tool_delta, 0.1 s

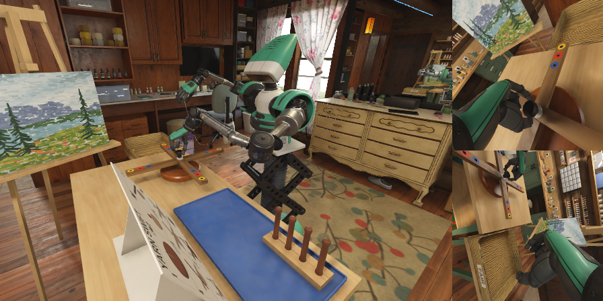R -266 257 1406, -47 87 18, -38 -1 -93, 53, tips 15 13 124, 21 80 126, 4 81 125, -12 81 122, -27 83 109. L -225 419 976, -1 100 -2, 100 1 -8, 17, tips 6 -25 124, 23 -69 126, 7 -45 69, -10 -41 62, -22 -41 56. Base. Camera 536, 0 39 92, 100 -1 0

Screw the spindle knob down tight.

R500500500500500500501t500500499m500500500r500500500l500499500 L500500500500500500483t497484499i503515498m500500499r500500500l500500500 B500500500
